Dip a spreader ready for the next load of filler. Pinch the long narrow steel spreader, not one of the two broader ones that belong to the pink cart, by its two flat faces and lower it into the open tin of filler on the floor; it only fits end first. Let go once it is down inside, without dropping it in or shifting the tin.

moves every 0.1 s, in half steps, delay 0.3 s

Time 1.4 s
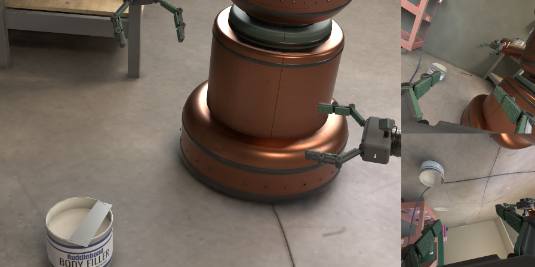C535 R482693621525564427595499531138e520640736 L578718571407511534530471591138e671669622

hold
R500504500e492496506 L500506500
R500518500e477492512 L501518502e499520503
R501536502502500499500e466490517 L501538502502500499500e499540503
R501556502e461494515 L499556503e497556503
R501566502e465502509 L499570503e496566502
R501568502e473508503 L499570503e500568500
R501562502500500500500e482512499 L501564502e504566500
R498560501e485514496 L500558500e508564499
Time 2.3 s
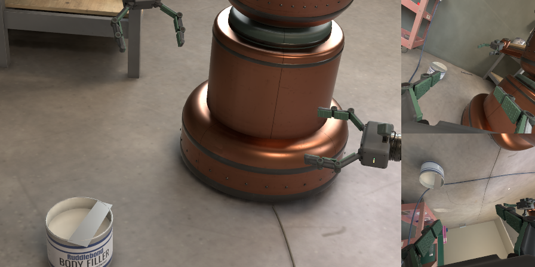C535 R482697621525564428595499531138e516639738 L579722571407512534530471591138e671673622

R498558501e489516494 L502556499e510562498
R498556501e490516491 L500554500e510562498
R500554500e492514491 L499554498e510560498
R502548499498500501500e492512491 L499546498e514558498
R501534497e491504493 L500532496498500501500e515548500
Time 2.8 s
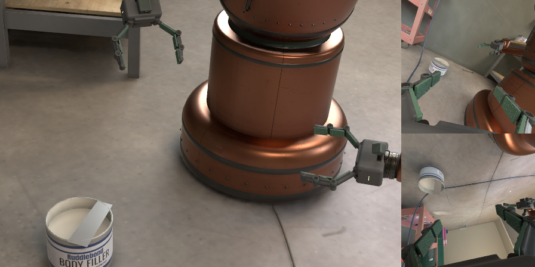C535 R482710622525565428595498531138e512641738 L578735571407511534530470591138e671686622

Re491496500 L500514496
hold
hold
hold
hold
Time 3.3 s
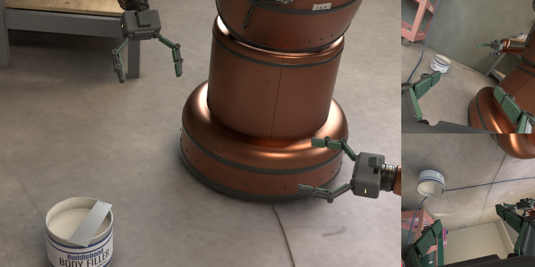C535 R482718621525564427595499531138e510643736 L578743571407512534530471591138e674696622

R495514493505498515489
R492528486508496529476
R488542477512492543500
R486550473514490548468
R485556471513486551500
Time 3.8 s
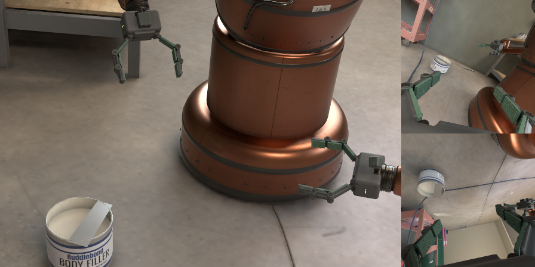C535 R482719621524565428595500531137e509643737 L578743571407511534530471591138e674697621

R485562470511484550469
R483568466506482550500
R481572467502482549472
R481576467497482549500
R483576466493480549477
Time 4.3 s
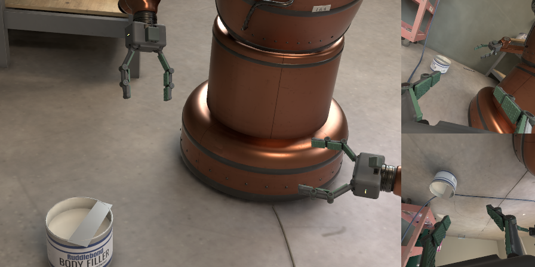C535 R479730616506576435587528540092e507650733 L578743571407511534530471591138e674697621

R486576467487480549500
R486574467483480547483
R487574471479482546500
R487572471478484544482
R486570473476486545500
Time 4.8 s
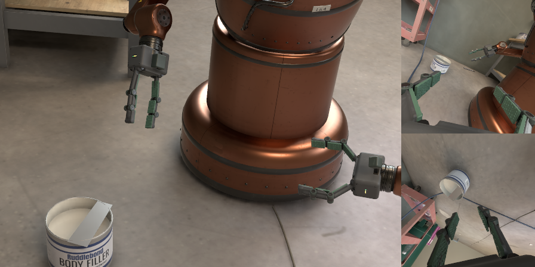C535 R476743609491573433570553548056e507658729 L578743571407511534530471591138e674697621

R487566475474488546500
R487564475472488545500
R490562476472490545500
R490560476471490543500
R492556477471492543500
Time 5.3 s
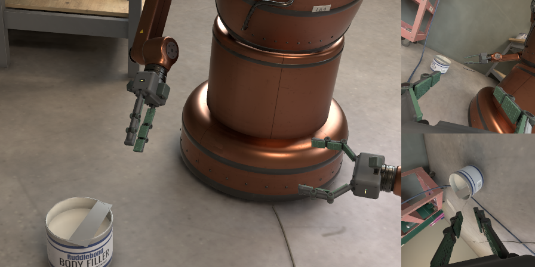C535 R473758603477555420542580543034e488667722 L578743571407512534530471591138e674697621

R494548481475494537500e484566433
R495538485480496528500
R496524491488498518500
Re490520476
R499506498498500505500
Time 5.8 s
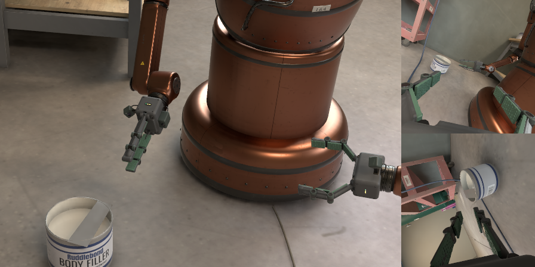C535 R471769599470533411517594529034e485678712 L578743571407512534530471591138e674697621

R499502498
hold
hold
hold
R496520495
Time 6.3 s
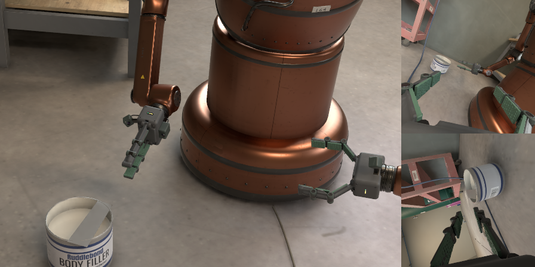C535 R471772598469526409508597524034e482682706 L578743571407511534530471591138e674697622

R491542489
R485560480
R483564470
R481556462
R480546454501500497500e477534436
R480534450e475526441
